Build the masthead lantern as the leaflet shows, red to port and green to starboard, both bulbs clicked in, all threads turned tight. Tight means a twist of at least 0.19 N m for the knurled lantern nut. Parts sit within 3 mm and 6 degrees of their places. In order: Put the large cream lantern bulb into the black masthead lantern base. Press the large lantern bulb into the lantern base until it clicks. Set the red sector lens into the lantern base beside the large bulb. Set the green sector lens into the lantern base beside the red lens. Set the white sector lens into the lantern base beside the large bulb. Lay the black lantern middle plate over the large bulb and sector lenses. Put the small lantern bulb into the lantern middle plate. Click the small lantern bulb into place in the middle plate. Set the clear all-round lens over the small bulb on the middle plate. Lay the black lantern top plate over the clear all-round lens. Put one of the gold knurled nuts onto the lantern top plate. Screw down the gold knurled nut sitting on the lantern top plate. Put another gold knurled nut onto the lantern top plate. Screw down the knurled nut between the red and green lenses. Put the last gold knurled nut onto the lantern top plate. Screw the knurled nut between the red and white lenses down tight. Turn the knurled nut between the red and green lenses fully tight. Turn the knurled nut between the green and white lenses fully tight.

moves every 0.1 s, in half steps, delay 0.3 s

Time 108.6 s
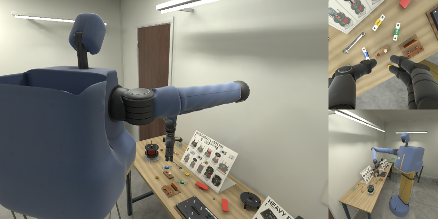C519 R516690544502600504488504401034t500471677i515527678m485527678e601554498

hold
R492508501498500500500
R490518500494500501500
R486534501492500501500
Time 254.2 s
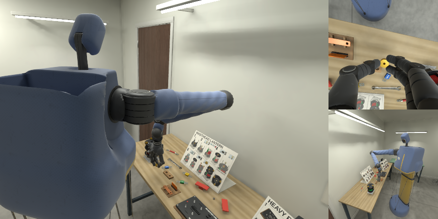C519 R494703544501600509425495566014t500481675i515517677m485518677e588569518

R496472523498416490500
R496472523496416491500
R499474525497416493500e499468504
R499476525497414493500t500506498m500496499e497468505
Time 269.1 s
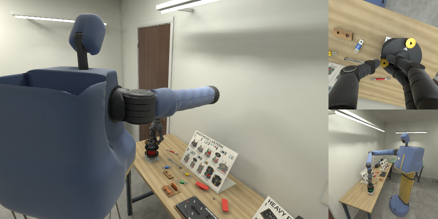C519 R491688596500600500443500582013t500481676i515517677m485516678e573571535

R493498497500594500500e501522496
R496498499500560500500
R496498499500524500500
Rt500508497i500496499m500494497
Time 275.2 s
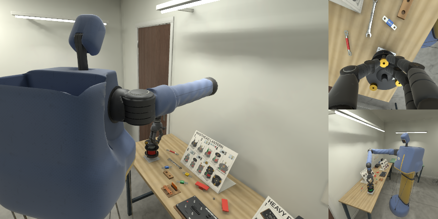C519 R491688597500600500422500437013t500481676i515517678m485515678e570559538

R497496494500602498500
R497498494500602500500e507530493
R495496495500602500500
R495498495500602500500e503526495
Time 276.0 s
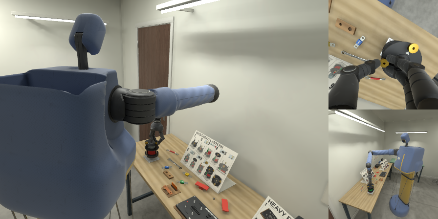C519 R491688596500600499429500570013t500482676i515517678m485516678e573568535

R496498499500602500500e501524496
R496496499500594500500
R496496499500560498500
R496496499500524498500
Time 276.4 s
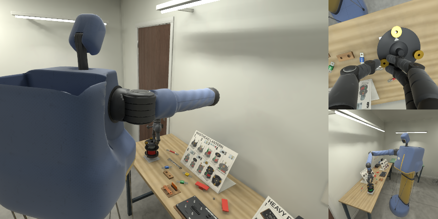C519 R491688596500600499494501600013t500482676i515517678m485516678e573573534

hold
hold
R498492498t500507498i500495498m500495498e502490500
R498488498502494500500t500502499i500498499m500498499e502470502
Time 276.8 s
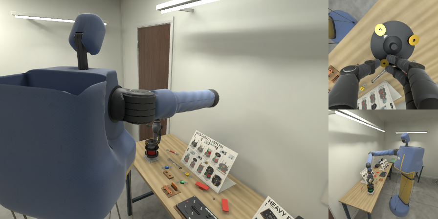C519 R491688596500600499521501598013t500482676i515517678m485516678e573574535

R498488498500468500500t500499500i500501500m500501500e501456504
R498488498500438500500t500498500i500502500m500503500e497460507
R498490498500420500500t500497500i500503500m500504500e500474502
R498492498500410500500t500496500i500504500m500505500e498482502
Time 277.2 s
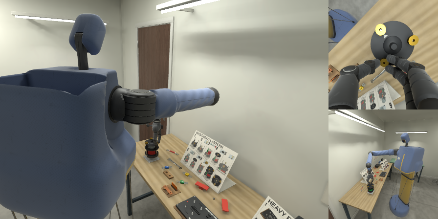C519 R491687596500600500512500599015t500480677i515518678m485516678e573569535

R500492498498404500500i500504500m500505500e498478502
R498494500500400500500t500498500e495476505
R498498498500400500500
R498492500500400500500t500499500
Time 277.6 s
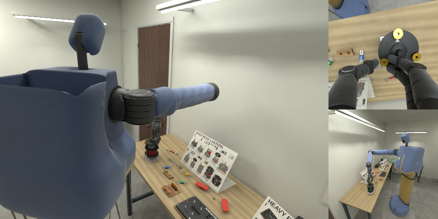C519 R491686596500600500451500587023t500477677i515522678m485522678e572563536

R497502496500398498500e495482507
R498494500500398500500
R498496500500398500500e493474505
R500498498500400500500
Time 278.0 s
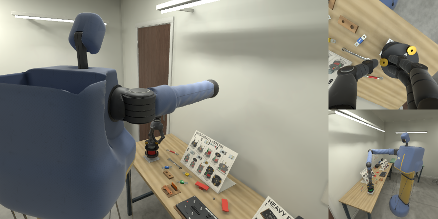C519 R491686596500600500406500533026t500475677i515523678m485523678e571559538

R498496500500400500500
R496494501500404500500e496494503
R496498499500408498500
R496498499500408498500
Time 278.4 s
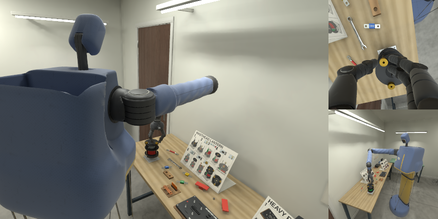C519 R491686596500600500407500462026t500475677i515523678m485523678e570553538

R496498499500404500500e491476506
R496496499500400500500
R498496498500398500500
R496496499500398500500e491478506
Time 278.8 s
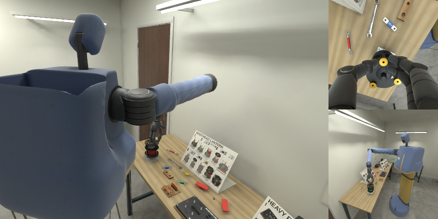C519 R491686596500600499452499412026t500475677i515523678m485523678e568550540

R498498498500398500500
R496496499500398500500e483468509
R495498497500398500500
R496496499500400500500
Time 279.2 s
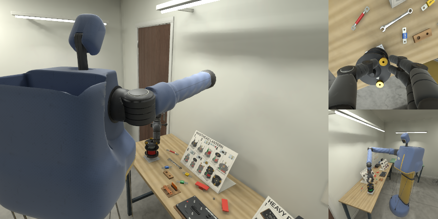C519 R491686596500600500523500403026t500475677i515523678m485523678e565544541

R497498496500400500500
R497500496500398500500e479472510
R497504496500398500500t500502500i500499500m500499500
R497504496500398500500t500505500i500495500m500496500
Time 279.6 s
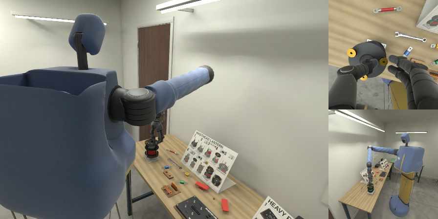C519 R490686596500600499582500442026t500475677i515523678m485523678e562538543

R497506496500396500500
R498504498500414500500t500505500i500495500m500496500
R498504498500454500500t500505500i500495500m500496500
Rt500500499i500495500m500496500e506514499
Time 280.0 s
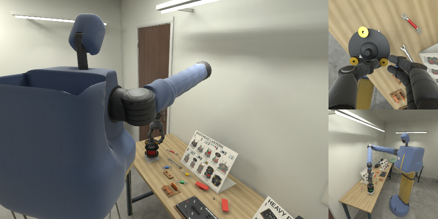C519 R490687596500600499599500513019t500479677i515520678m485521678e558532545

Rt500499500i500499500m500499500
R500500498500518500500t500505498i500498499m500498499e517530495
R498498498500554500500t500510497i500496498m500497498
R497500496500584500500t500511496i500495497m500495498
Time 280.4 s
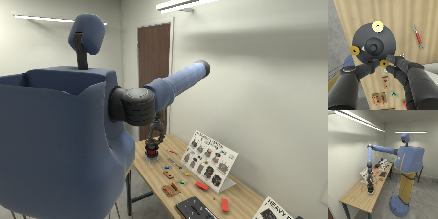C519 R490688596500600499594500533016t500479677i515517678m485518678e557533545

R498498498500598498500t500511496i500494497
R500498498500602498500m500495499
R500498498500604500500i500493498
R500498498502604500500m500495498e519538490
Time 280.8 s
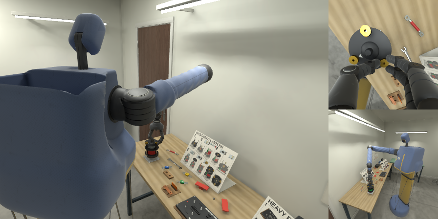C519 R490688596500600499599500483013t500481676i515517677m485517677e562540544

R499498496502602498500
R499498496500602498500e513532494
R499498496500602500500
R499498496500604500500e513532492
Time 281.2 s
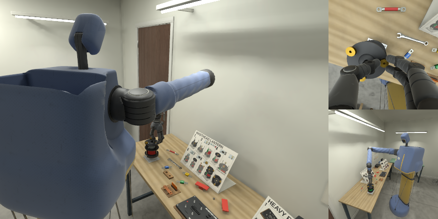C519 R490688597500600500562500422013t500481676i515516678m485516677e565547542

R499498496500604500500
R499496496500600500500
R499498496500596500500e507528495
R497498496500594500500e504512497
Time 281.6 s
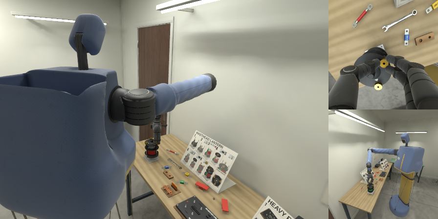C519 R491688597500600500494500400013t500481676i515516678m485516677e568553540

R497496496500596500500e504508497
R497498494500598500500
R497496496500600500500
R497498496500602500500e507528497
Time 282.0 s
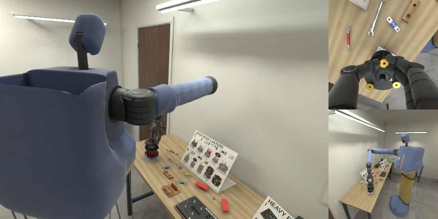C519 R491688596500600500432500427013t500481676i515516678m485517677e570556539

R495498497500602500500
R495498497500602500500
R495498497500602500500e505528495
R495498497500602500500
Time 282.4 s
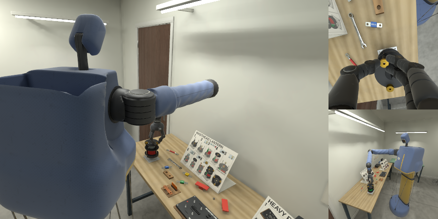C519 R491688596500600500400500490013t500481676i515516678m485517677e571561537

R496498499500602500500
R496496499500602500500e503524495
R496498499500602500500
R496498499502602500500
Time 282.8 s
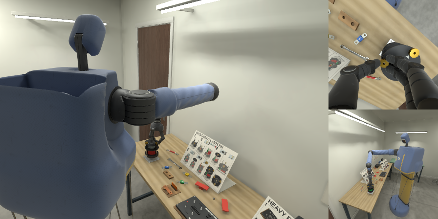C519 R491688596500600499419500559013t500481676i515516678m485517677e572566536

R498498498502600500500e505524493
R498498498500600500500
R498496500500590500500
R498496500500554500500
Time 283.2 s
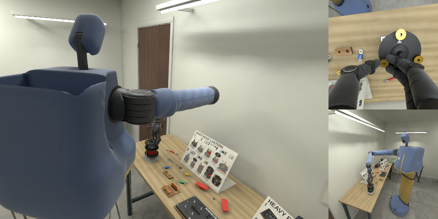C519 R491688596500600500479500598013t500482676i515516678m485517677e573571535

hold
hold
R500494498t500509497i500494498e500482502
R500490498500494498500t500504499i500497499m500498500e497466507
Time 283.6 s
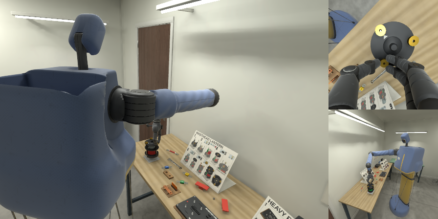C519 R490688596500600499521501598013t500481676i515516678m485517677e573574535

R500488500500468498500t500499500i500501500m500501500e497456507
R500488500500438500500t500498500i500501500m500502500e499460504
R500490498500420500500t500497500i500503500m500503500
R500492498500408500500t500496500i500504500m500505500
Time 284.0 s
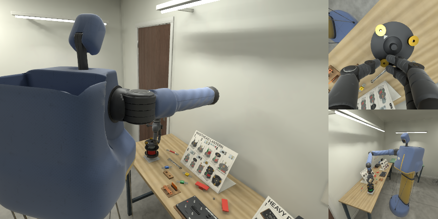C519 R490688596500600499513501599014t500481677i515517678m485517677e572568536

R498490498500402500500i500505500m500503500
R498492500500400500500m500502500e495472505
R498494498500398500500t500499500m500502501
R498496500500398500500t500499500
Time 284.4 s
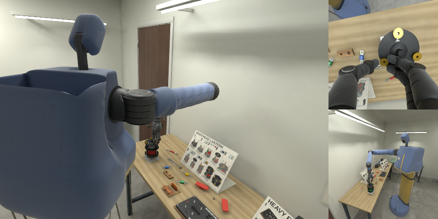C519 R491686596500600499452500588022t500476677i515521678m485521677e572563536

R498498498500398500500i500501500e493478505
R498498500500400500500
R498496500500402500500
R498498498500406500500
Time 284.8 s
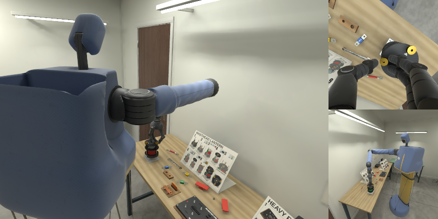C519 R491686596500600499406500533026t500475677i515523678m485523678e571557538

R498496498500408500500
R498496498500406498500
R496496501500402498500
R494498499500398500500
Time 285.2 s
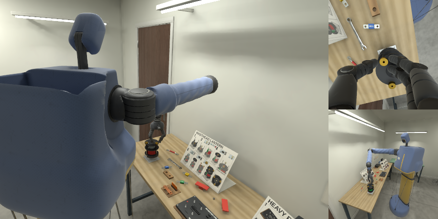C519 R491686596500600499406499466026t500475677i515523678m485523678e569553539

R496498499500398500500
R498496498500398500500e489476506
R498496500500400500500
R498496498500400500500
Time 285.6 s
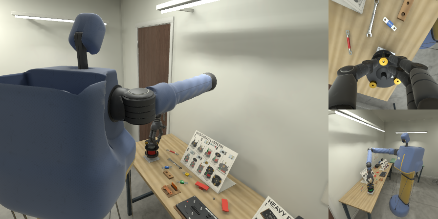C519 R491686596500600499452499412026t500475677i515523678m485523678e567549540

R495496497500400500500e487472506
R495498497500398500500
R496498499500396500500
R495496497500396500500e485470507
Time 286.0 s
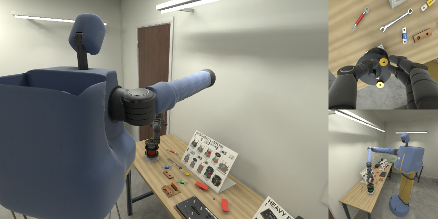C519 R491686596500600499522499403026t500475677i515523678m485523678e565543542

R495496497500396500500
R497500496500396500500
R497506496500398500500t500503500i500497500m500497500e479476510
R498504498500398500500t500505500i500495500m500495500
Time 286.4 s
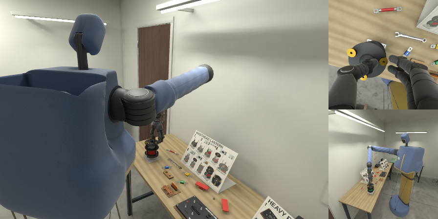C519 R490686596500600500583500444026t500475677i515524678m485523678e561536544

R498506498500396500500t500505500i500495500m500495500
R498506498500418500500t500505500i500495500m500495500
R497502496500458500500t500501500i500495500m500495500e498506502
R499500496500488500500i500495500m500498500
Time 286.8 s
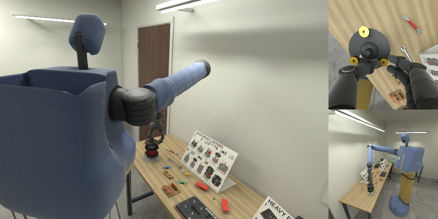C519 R490687596500600500599500514018t500479677i515520678m485519678e556530546

Rt500502499i500499499
R498500498500520500500t500507498i500498499m500497499e519534494
R496500499500558500500t500511496i500496498m500495498
R498500498500588500500t500512496i500493498m500493497
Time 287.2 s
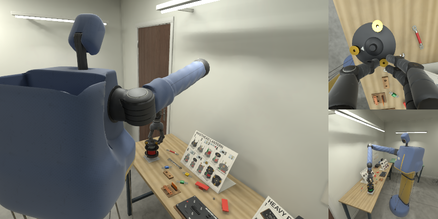C519 R490688596500600500594500533016t500478677i515516678m485517679e556530546

R500498498500602498500i500493497m500492497
R500498498500606498500
R500498498500606500500e517538493
R500498498500606500500
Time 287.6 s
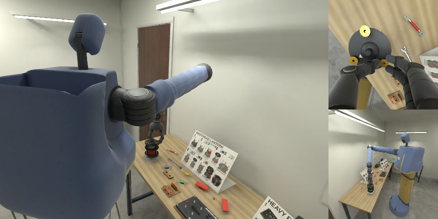C519 R490688596500600500598500480013t500481677i515516678m485516678e561539544

R500498498500602500500
R500498498500602498500e513532494
R499498496500602498500
R497498496500604498500
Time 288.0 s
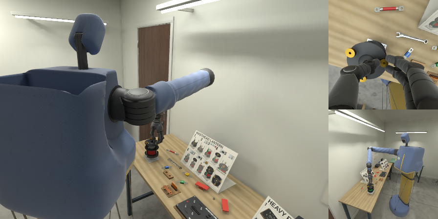C519 R490688597500600499559500419013t500481677i515516677m485516678e565546542

R499498496500604500500e515530491
R499498496500602500500
R497498496500602500500
R497500496500600500500
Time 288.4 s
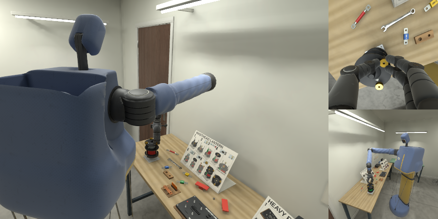C519 R491688597500600499490499401013t500480677i515515677m485516678e568551540

R497498496500598500500e504510497
R497498496500592498500
R495498497500592498500t500511496i500495499
R495498497500596500500e509526494
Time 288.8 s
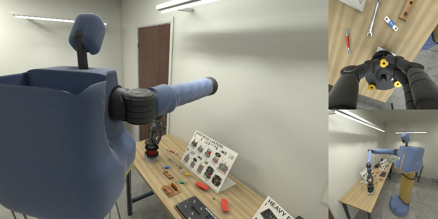C519 R491688596500600500427499432013t500481677i515515677m485516678e570556539

R497498496500600500500
R497498496500602500500
R496498499502602500500
R496498499502602500500e505524495
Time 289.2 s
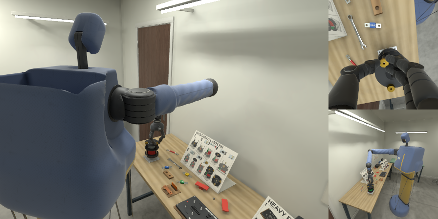C519 R491688596500600499400500494012t500481677i515515678m485516678e571560538

R496498499500602500500
R496498499500602500500
R498498498500602500500e508524490
R498498498502600500500
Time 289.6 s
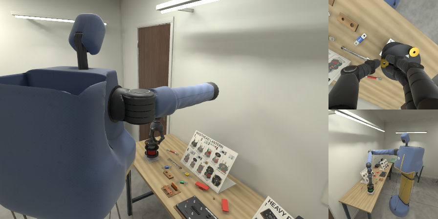C519 R491688596500600499422501562012t500481677i515515678m485517678e572565537

R498498500502602500500
R498498500500602500500e503522495
R498498500500584500500
R498498500500546498500
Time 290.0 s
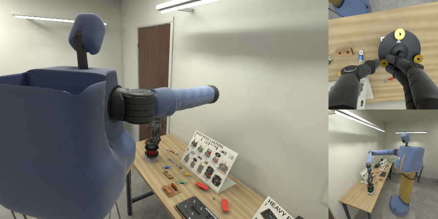C519 R491688596500600500483500599012t500481677i515515678m485516678e573570535

hold
hold
R500494500t500508497i500496499m500493498e504492497
R500490500502494500500t500503499i500498500m500497499e500474502
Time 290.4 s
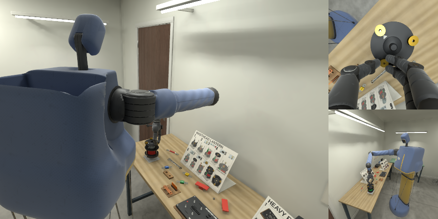C519 R490688596500600499521501598012t500481677i515515678m485516678e572572535

R500488500502466500500t500499500i500501500m500501500e499460504
R500488498502438500500t500498500i500502500m500502500e499458504
R500488498502418500500t500497500i500503500m500504500e502470500
R500490498502408500500t500496500i500504500m500505500e502478500
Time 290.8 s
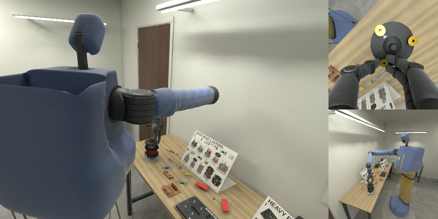C519 R490687596500600500513500599014t500480677i515516678m485516678e572567536

R500490500500402500500t500496500i500506500m500506500
R498494498500400500500m500504500e500480502
R496494501500402502500
R498496500500402502500e500480500
